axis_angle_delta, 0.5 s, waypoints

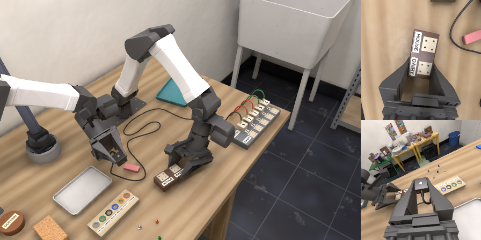R 311 54 153, 93 -19 -31, -24 -96 -13, 29. L 400 182 21, -6 -41 -91, -98 21 -3, 50. Camera 767 -289 789, -44 59 -68, 80 60 1

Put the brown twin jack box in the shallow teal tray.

right position: 0.0 0.0 0.0; rotation: -0.99 0.17 0.00 0.1; gripper: 1.9
left position: -2.4 -3.5 6.1; rotation: 0.85 -0.51 -0.15 6.9; gripper: 4.0
